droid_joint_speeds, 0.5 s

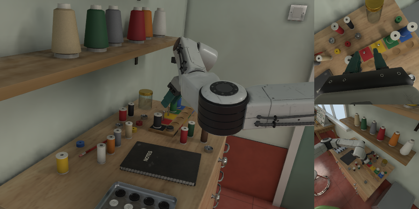R joints 8 81 78 98 -60 -80 134, 648 -502 943, 28 -45 -85, -85 -53 0, 40. Torso joints 338. Base. Camera 975 344 1281, -29 -88 -36, -96 29 7

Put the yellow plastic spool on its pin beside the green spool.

[-0.51, -0.06, -0.01, 0.11, 0.01, 0.08, 0.15, 0.57, 0.000, 0.000, 0.000, 0.000]
